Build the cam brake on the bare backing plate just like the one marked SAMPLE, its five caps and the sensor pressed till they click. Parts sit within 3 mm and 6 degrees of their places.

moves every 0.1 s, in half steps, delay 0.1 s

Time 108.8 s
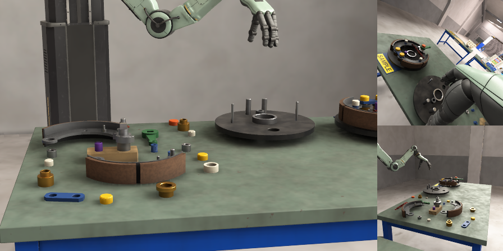C515 R564560762500600500548500412115t519487648i527625649m505626650r484626645e475550800

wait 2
Ri501500500m501500500r500488501
Ri502500500m502500500r500451492
Ri503500500m502500500r502430465
Rm502500500r503442438
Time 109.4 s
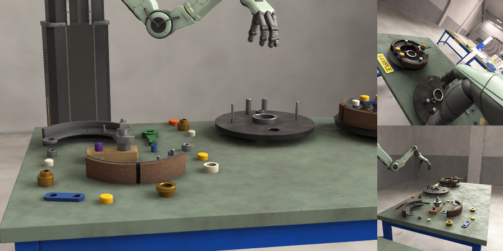C515 R564560762500600500548500412115t519487648i529625649m507626650r483590642e475550800

Rr503474446
hold
Rr500500492
Ri500499500
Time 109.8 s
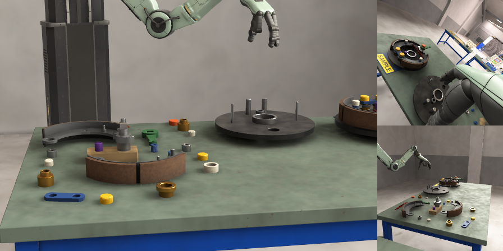C515 R564560762500600500547500412115t519487647i530625649m508626650r486548581e475550800

R489508494500502500500t500504501i500494501m500496500
R471522485500506500500t500507501i500491501m500493500
R446540472500512500500t500510501i500489500m500490500
R426556459500516500500t500510500i500490500m500490500
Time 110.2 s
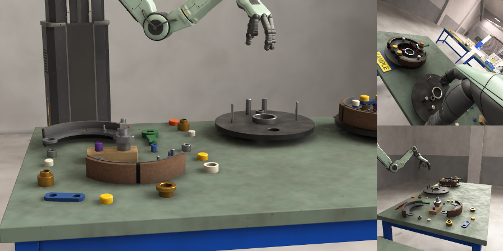C515 R559563760500600500545500410107t520493649i530617650m508620650r486548580e472552799

R411566452500520500500t500510500i500490500m500489500
R405572450500522500500t500510500i500490500m500489500
R403574449500522500500t500510500i500489500m500489500
R402574448500522503500t500511500i500489500m500489500
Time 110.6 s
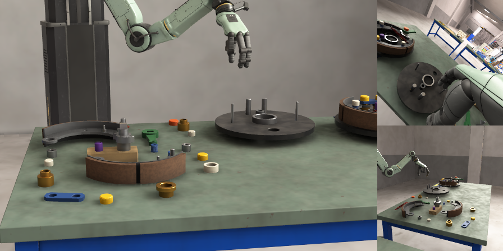C515 R539578749501600500530500405080t520506649i530603650m508606650r486548580e456563798

R403574446499522502500t500511500i500495500m500490500
R403576449499522502500t500509500i500496500m500495500
R403576449499522502500t500503500i500497500m500495500
R403574449499522502500t500502500
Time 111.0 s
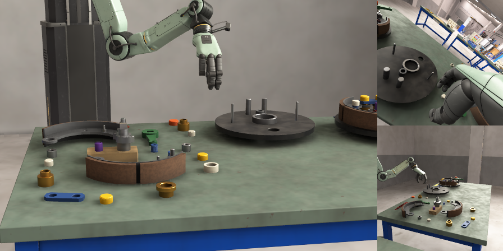C515 R517595738500600500514500401058t520518649i530595650m508596650r486548580e438570799

R411570452500520500500t500502500i500498500r500500499
R422566458500518500500t500511499i500494499m500495499r500500496
R445556470499512502500t500501500i500499500m500499500r500500499
R469542484499508502500i500502500m500501500r500500501
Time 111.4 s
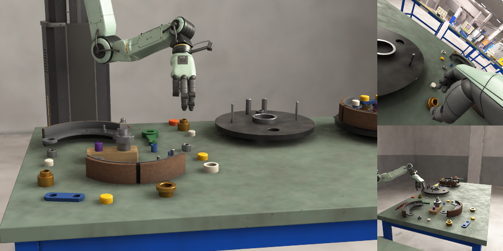C515 R498610728500600501499501400047t520524648i530590650m508591649r487548578e424574802

R488526493
hold
R500502500
hold
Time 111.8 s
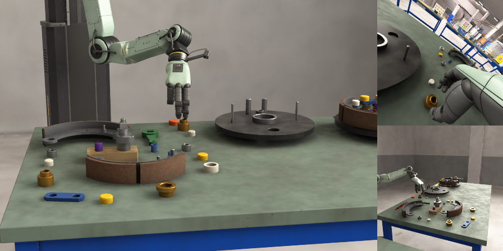C515 R496615727500600501497501400054t520520649i530593650m508593650r486548580e422575803

hold
R502508501
R503522500497500500500
R503534500
R501538498
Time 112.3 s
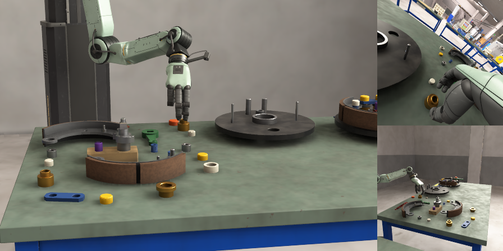C515 R496617727500600500497500400054t520520649i530593650m508593650r486548580e421575803

R500532500
R500524500
R500514500
hold
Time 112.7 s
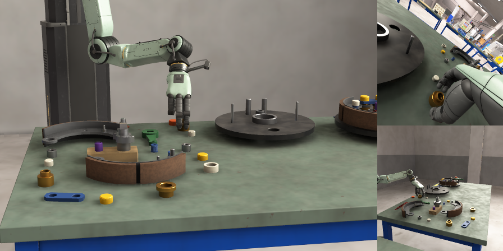C515 R496624727500600499497499400054t520520649i530593650m508593650r486548580e421575804

hold
Rt500501500
Rt500504500i500496500m500496500
Rt500505500i500495500m500495500
Rt500505500i500495500m500495500
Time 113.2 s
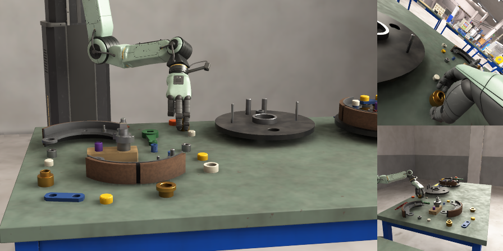C515 R496625727500600499497499400050t520522649i530591650m508590650r486548580e421575804

Rt500504500i500495500m500495500
Rt500504500i500495500m500495500
Rt500504500i500495500m500495500
Rt500504500i500495500m500495500
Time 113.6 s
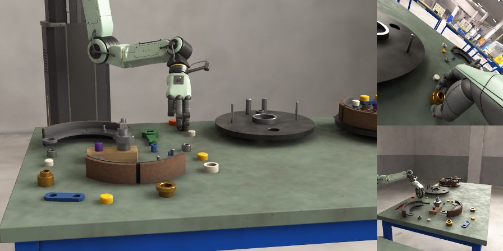C515 R496625727500600499497499400038t520527649i530584650m508584650r486548580e421575804

Rt500499500i500495500m500495500
Rt500501500i500499500m501500500
Rt500511498i500496499m500497499r500500498
Rt501521495i499493498m500494497r500500496
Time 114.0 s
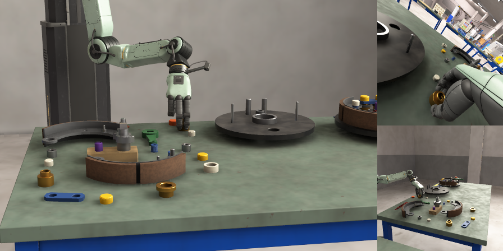C515 R496625727500600499497499400035t520527649i530581650m508581650r486548580e421575804

Rt502525493i499490497m499490496
R500498500t502523494r500500496
R500492500t502523494i499488497m500488496r500500497
R496486492500502500500r500500497
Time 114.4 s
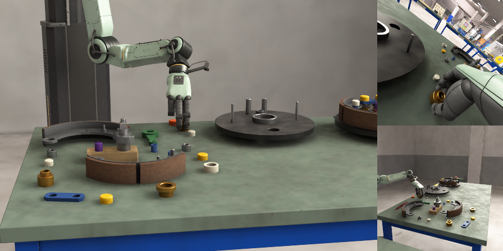C515 R496625727500600499497499400032t520531648i531581650m508581649r487549575e421575804

R491482478500506500500r500501497
R482472458500516500500
R473458434500524500500m499489496r500501497
R469452421500528500500
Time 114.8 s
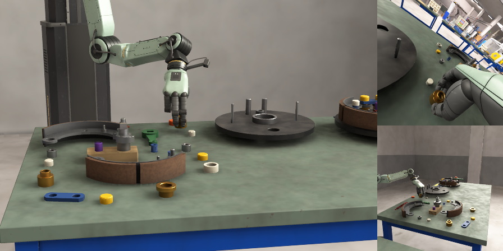C515 R493620720500600499488499401031t520530649i531581650m509581650r486549571e422574802

R467454422500530500500r500501497
R471462435500524500500
R480472454500518500500
R489484474499510502500r500501499
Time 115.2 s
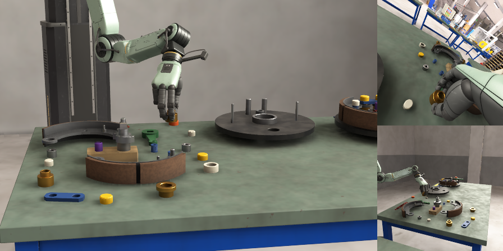C515 R486611704501600500469500405031t520530649i531581650m508581650r486551568e429572793

R496492489499504502500
hold
hold
R500498503
B500500502
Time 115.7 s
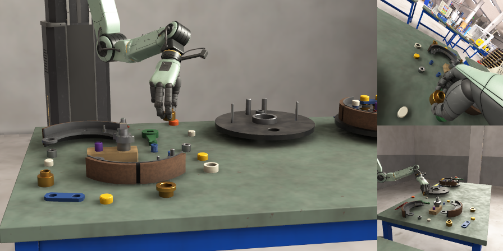C515 R485610702500600500466500406031t520530649i531581650m508581650r486551567e431571790

B500500509
B500500518
B500500526
R502498501 B500500534
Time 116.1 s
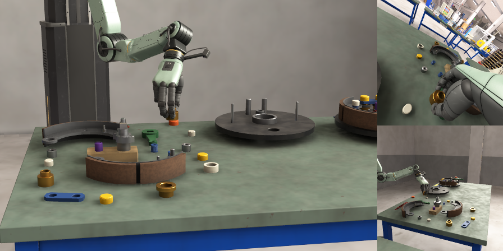C515 R489610705500600500469500405031t520530649i531581650m508581650r486551567e432571791

B500500541
R502498501 B500500548
B500500553
B500500558
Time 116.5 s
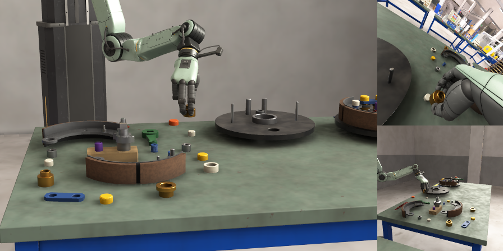C515 R504610717500600500481500402031t520530649i531581650m508581650r486551567e436571796

B500500561
Rt503523494i498488497 B500500563
R499498502 B500500564
B500500565
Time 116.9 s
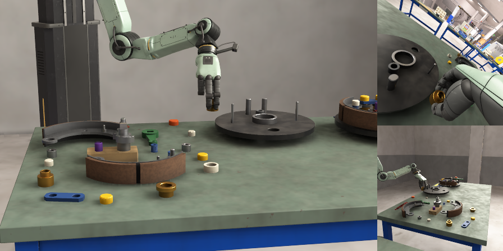C515 R523610738500600500499500400031t520530649i531581650m508581650r486551567e442571803

B500500564
B500500561
B500500558
B500500553
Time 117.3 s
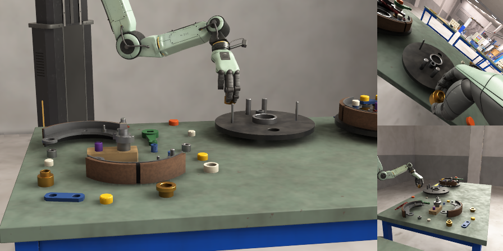C515 R538610765500600500519500402031t521531649i531581650m508581650r486551567e446571812

B500500548
B500500541
B500500534
B500500526
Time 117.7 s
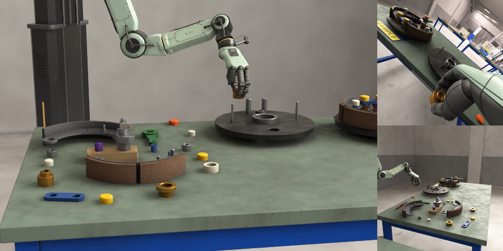C515 R546610786500600500533500406031t521531649i531581650m508581650r486551567e448571820

R500498497 B500500518
B500500510
R500498497
hold
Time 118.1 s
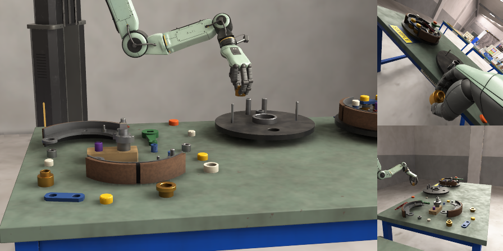C515 R549610795500600500539500408031t521531649i531581650m508581650r486551567e449571823

hold
hold
R500492480500506500500
R502486454500514500500
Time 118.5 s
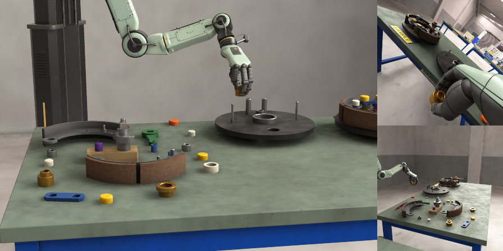C515 R549610795500600500539500408031t521531649i531581650m508581650r486551567e449571823

R506480429500522500500
R508474408500530500500
R507468392500534500500
R507466385500536500500
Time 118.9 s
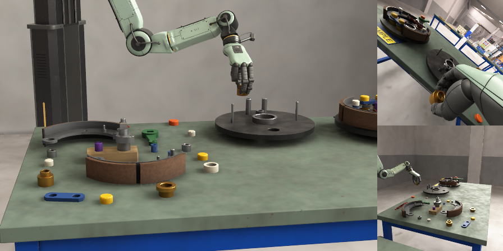C515 R549606780500600500523500403031t521530649i531581650m508580650r486551567e455569819

R507466385500536500500
R507466385500536500500
R508474398497532500500
R506486416497528500500
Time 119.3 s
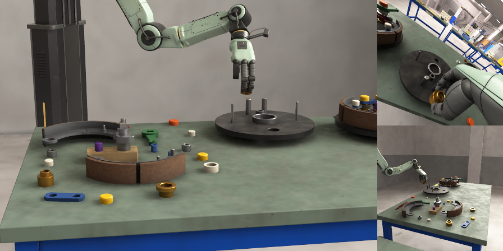C515 R551599754500600501496501400031t521531649i531581650m508581650r486551567e467561808

R503504450498518499500
R501516478498508499500
R499512494
R500502500
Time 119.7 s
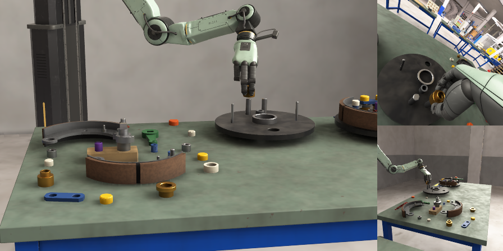C515 R551600742500600501481501402031t521531649i531581650m508581650r486551567e473556802

hold
hold
Rt501523494
R499500504
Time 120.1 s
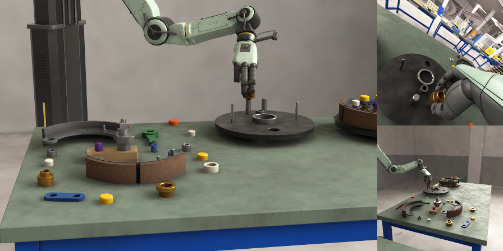C515 R551600741500600500481500402031t521531649i531581650m508581650r486551567e473557802

R499502504499500502500
R499506502
R500508500
R498510499
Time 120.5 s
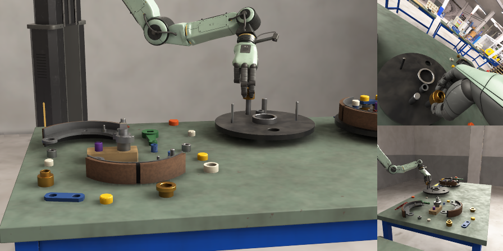C515 R551601742500600500481500402031t521531649i531581650m508581650r486551567e473557802

R500510500
R500510500
R500508500
R500508500
